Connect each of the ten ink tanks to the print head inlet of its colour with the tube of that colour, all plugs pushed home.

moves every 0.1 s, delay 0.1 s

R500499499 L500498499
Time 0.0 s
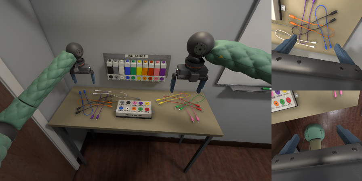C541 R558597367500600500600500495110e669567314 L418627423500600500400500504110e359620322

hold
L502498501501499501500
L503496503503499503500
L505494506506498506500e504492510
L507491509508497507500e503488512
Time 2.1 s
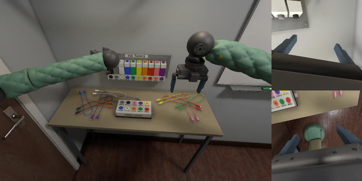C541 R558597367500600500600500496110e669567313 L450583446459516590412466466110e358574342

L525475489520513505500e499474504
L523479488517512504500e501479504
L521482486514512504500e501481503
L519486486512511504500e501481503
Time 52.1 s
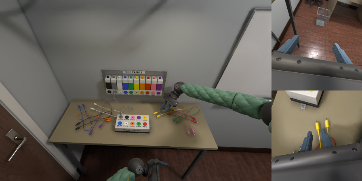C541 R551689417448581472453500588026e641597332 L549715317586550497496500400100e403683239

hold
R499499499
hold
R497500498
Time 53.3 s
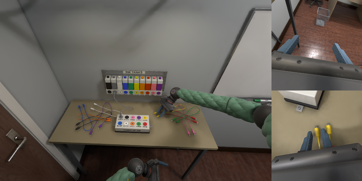C541 R545700414447580472453500589026e637604332 L549715317586550497496500400100e403683239

R499503499
R498501499
hold
hold
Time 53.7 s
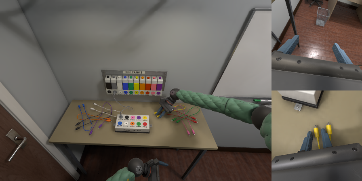C541 R545702414447580472453499589026e637605333 L549715317586550497496500400100e403683239

R500498499500500500474
hold
hold
hold
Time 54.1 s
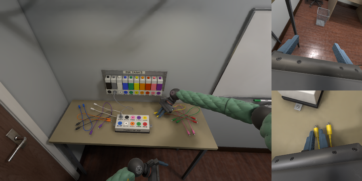C541 R545702414446580472453499589013e637605332 L549715317586550497496500400100e403683239

hold
hold
R499489499 L499486501
R500479499 L500472504
R502467501500502499500e507485502 L502462512500499500500e509502513
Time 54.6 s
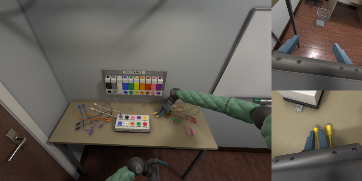C541 R545699414446580472453499589012e637604332 L549711317586550497496500400100e403683239

R505460502500505500500e512481500 L505458522500497500500
R509452505500509500500e517479496 L509457535500497500500
R512451507499512500500e518480493 L511462545500497500500
R515449510500515500500e520478491 L512468553500497500500
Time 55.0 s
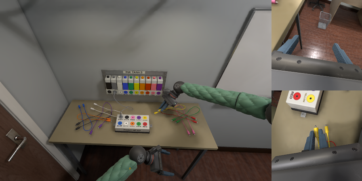C541 R549680417444580479465500593012e647593330 L552693331586550500500500400100e410684250

R518448511500517500500e522476489 L513473556500496500500
R520449511500517501500e521477488 L513478556500496501500
R522448511500518501500e520478488 L513480556500496501500
R524447512500518500500e519478487 L514481558501496500500
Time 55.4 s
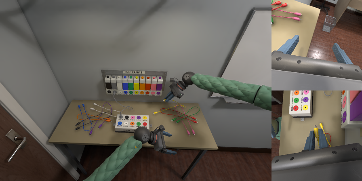C541 R557658422440580494490500599012e658581322 L558683356586551504505500400100e421683268

R524448512500518500500e516478489 L515484558501497500500
R525448513500518500500e515477488 L515485559500497500500
R525450512500518500500e513479489 L515487558500496500500
R524449511500518500500e512480489 L517488557500496501500
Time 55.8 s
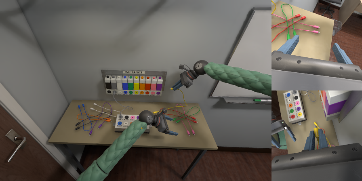C541 R568637427441580510517500599012e666570315 L565678381585551508510499400100e433679287

R524448511500518500500e510479491 L518488557501496501500
R522448511501518501500e509481491 L520489557501496501500
R521447511501518502500e509480490 L522491558500496500500
R516449508502517504500 L526492554500496500500
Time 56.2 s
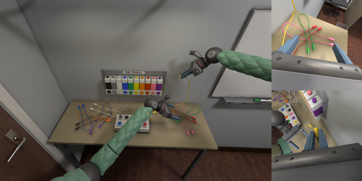C541 R578616432444579526542500591012e672560308 L574674406584552512515499401100e446670304

R515447508503518505500 L530493552501496501500
R510452506504518506500 L533496544501496501500
R507460504505518506500 L534499534e544469528
R504466503506518506500 L532501523500497500500e542473520
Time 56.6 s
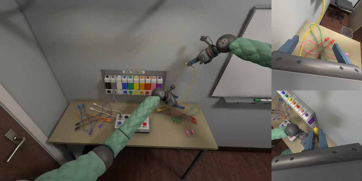C541 R583596435447572545565500576012e676554301 L587673425584553516519500402100e461659318

R504472502507518507500 L528502514500497500460e535478515
R503475502508518507500 L519503507501498500460e526484511
R504475502509518506500 L512501503501499500460
R504475501509518505500 L505501500500499500460
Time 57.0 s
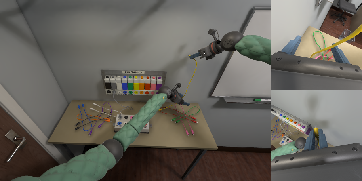C541 R585587437454563563581500559012e679551296 L596674430583553518521500402079e469654321

R504475500508518505500 L501503500500499500460
R505474500508519504500 L499508500500500500466
R505472500509519503500 L499515499
R505464500509518503500e497501506 L498523499
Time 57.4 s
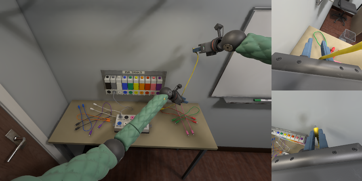C541 R589575438473550582595499532012e681551293 L598679431583553518521500402026e471653322

R504458499508518502500e495497509 L498528498e509494503
R503458498506517501500e494495512 L499528498e513496501
R503464498504515501500 L498526498e515496501
R503471499502513500500 L499517498
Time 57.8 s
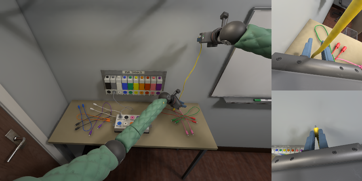C541 R591559438492541591600500508012e680549295 L598691430583553518521499402026e473654320

R502477499501510500500 L499511499
R500483499501507500500 L499505499
R500487498501505500500
hold
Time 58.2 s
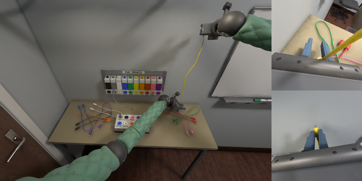C541 R592552438503540592600500497012e678547298 L598695430583553518521500402026e474654319

R499497498
hold
hold
hold
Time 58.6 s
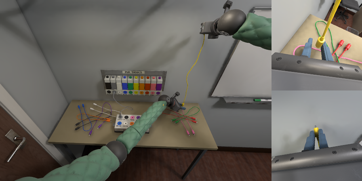C541 R592552438504540592600500496012e678547299 L598695430583553518521500402026e474654319

hold
L499497499
L499496499
R498498498
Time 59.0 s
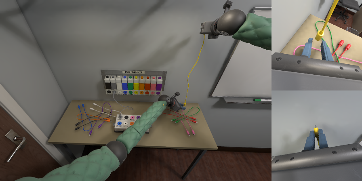C541 R592552438504540592600500496012e678547299 L598694430583553518521500402026e474654319

hold
hold
hold
hold
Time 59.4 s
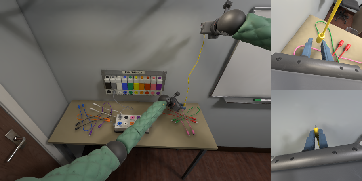C541 R592552438504540592600500496012e678547299 L598694430583553518521500402026e474654320

L492495497500500500540
L485491495500500500540
L477488494500500500540
L472484493501500500540
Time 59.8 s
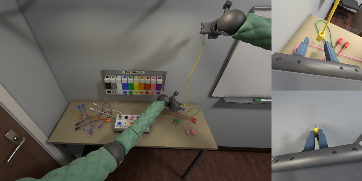C541 R592552438504540592600500496012e677547299 L592691429583553518522500402066e468657318

L469484493500500500535e482508496
L469484492e482508495
L474484489e483506496
L476484483e481507493
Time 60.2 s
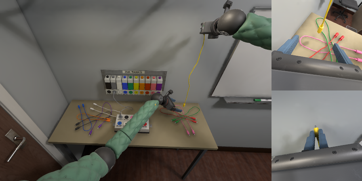C541 R592552438504540592600500496012e678547299 L580685426583553518522500402101e458663314

L477486470500502499500e479512485
R496498498 L477488457500503499500e475517477
R485500494499500500500 L477493447500503499500e473520471
R471502489497500500500 L478496441500504499500e473520467
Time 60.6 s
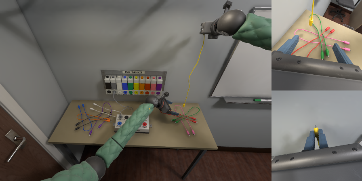C541 R590552437504541591600500496012e677547300 L571681409583553516519500402101e445671303

R458507485492500500500 L481500439500504499500e475518466
R449513482487500500500 L483501438500504499500e476516465
R443523480483500500500 L483503436500505499500e476515463
R444531480483500501500 L483504438500505499500e477513464
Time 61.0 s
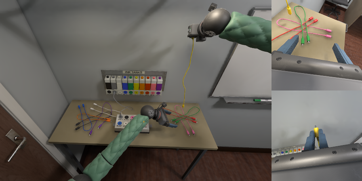C541 R571558431504555583600500496012e670544312 L564682384585552512514500401101e433679286

R449542481483500501500 L485506436500504499500e476512462
R457550483484500501500 L486507437500504500500e476509462
R463556486486500500500 L486509437500505500500e476507462
R468559488488500500500 L486510439500505499500e476505462
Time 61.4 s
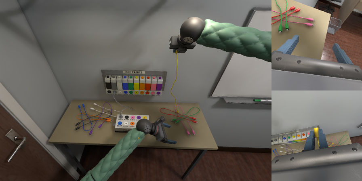C541 R553579424503572569600500496012e661547324 L558685358585552507508500400101e422683268

R469561489490500500500 L485514438500504499500e475504460
R470561491492500501500 L485516439500504499500e475502460
R468558492495500501500 L486521442499504499500e477500463
R467556493 L488527446499504499500e478498466
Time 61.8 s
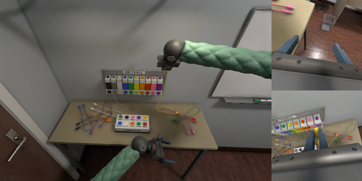C541 R540605421503580560600500496012e652558333 L552692333586551502502500400101e411684250

R464556493499500500500 L490533454500504499500e481497472
R464554495 L492535466500503500500e486497481
R462553497 L494534478500503500500e492498491
R460552498 L497529489
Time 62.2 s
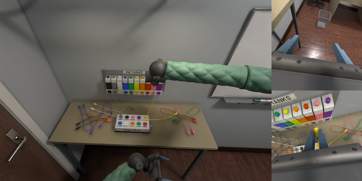C541 R527627419503581559600500496012e644567340 L549705319586550498498500400101e405683240

R458550500e461530520 L498522495500502500500
R458548503e458529519 L499514497
R461544509e458528517 L499506499
R467540514e461526514
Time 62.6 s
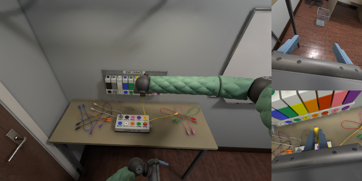C541 R510649420503581559600500496012e628580347 L549714317586550496496500400101e404683238

R478530519
R488522520
R496513517
R499507511
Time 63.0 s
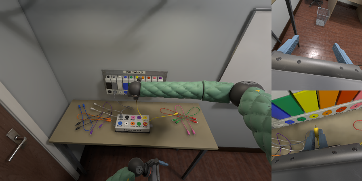C541 R502661429503581559600500496012e616588351 L549714317586550496496500400101e404683238

R500503506
hold
hold
hold
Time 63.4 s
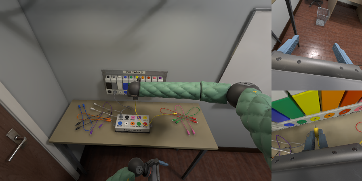C541 R502663431502581559600500496012e614590352 L549714317586550496496500400101e404683238

hold
R501498499 L500499499
R502498499 L501500499
hold
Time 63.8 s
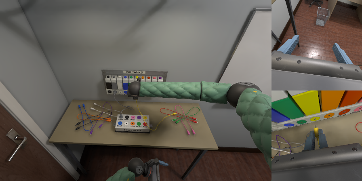C541 R502663431502581559600500496012e615590352 L549714317586550496496500400101e404683238

L501500499
R500498499
hold
R500498500
R500499504501500500500
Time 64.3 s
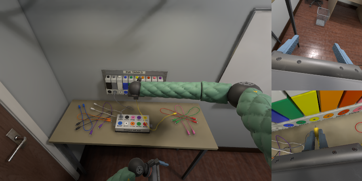C541 R503663431502581559600500496012e615590352 L549715317586550496496500400101e404683238

R500500508502500500500
R500500508e493500503
R500499506
R500497505
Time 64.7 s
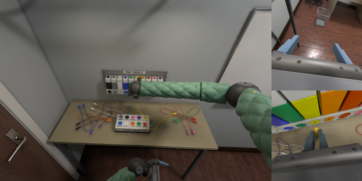C541 R503664434503580560600500496012e614590352 L549715317586550496496500400101e404683238

R500498505
R501498507502500500500
R501498508
R501498507
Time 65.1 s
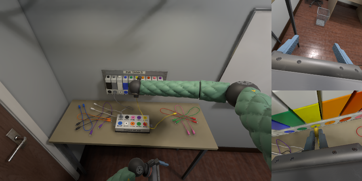C541 R503664437502579561600500496012e613590353 L550715317586550496496500400101e404683239

R501498505502501499500
R501498505
hold
hold
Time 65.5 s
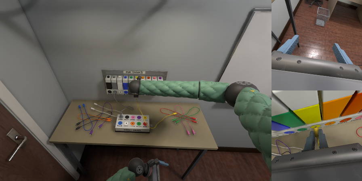C541 R503664438503580561600499496012e612590353 L550715317586550496496500400101e405683239

R502497508503500500500
R502497511
R502497512504500500500
R502497512
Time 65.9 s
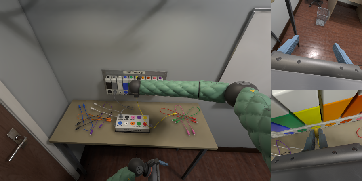C541 R503664439503579561600500496013e612590354 L550715317586550496496500400101e405683240

hold
hold
R502497504502501500500
R502497499500501500500e499497501
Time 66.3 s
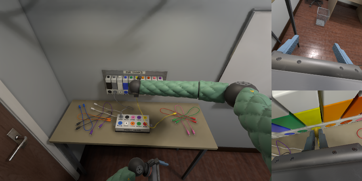C541 R503664439503579561600500496012e612590354 L550715318586550496496500400101e405683240

R502497498499500500500
R502497498499500500513
hold
hold
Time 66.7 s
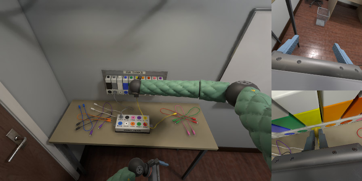C541 R503664438502580560600500496013e613589352 L550715316586550496496500400101e405683238

hold
R500498497
R499494492
R499489487
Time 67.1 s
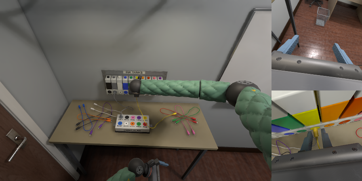C541 R503663437503580560600500496025e613589353 L549715317586550496496500400101e404683238

R503483485500501500500
R509482485500503500500
R522487485499508500500e514496495
R534497486498513500500e515500493
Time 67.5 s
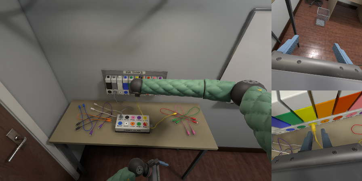C541 R508657431506580559600500490025e619586351 L550715317586550496496500400101e404683238

R544505487498518500500e517506490
R547511488497521500500e517510488
R547515489497522501500e515512488
R546516490497522501500e514512488
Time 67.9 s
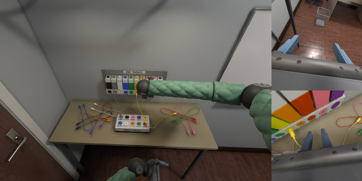C541 R527661426521583552593500462025e627589346 L549715317586550496496500400101e404683239

R546517490497522501500e514513487
R544518490497522501500e513513487
R545519490498522502500e513514486
R544519491498522502500e512514486
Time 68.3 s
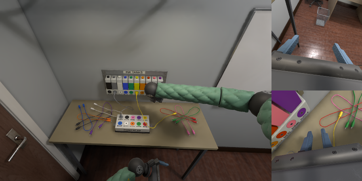C541 R544668423533585541578500438025e633593341 L549715317586550496496500400101e404683239

R544521491498522502500e511513487
R542523491498522502500
R537522492498520502500
R531520493499518502500
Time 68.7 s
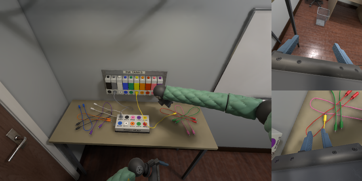C541 R564679419541588525552500415025e640599333 L549715317586550496496500400101e404683239

R524520495499515502500
R515518497499512501500e497509498
R508513498500508501500
R503508499500505501500
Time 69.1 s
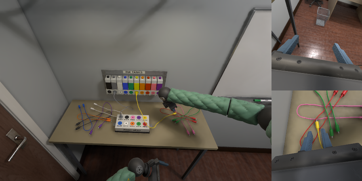C541 R572687418543589516535500406025e641603330 L549715317586550496496500400101e404683239

R501503499
R499500499500501500500
hold
hold
hold
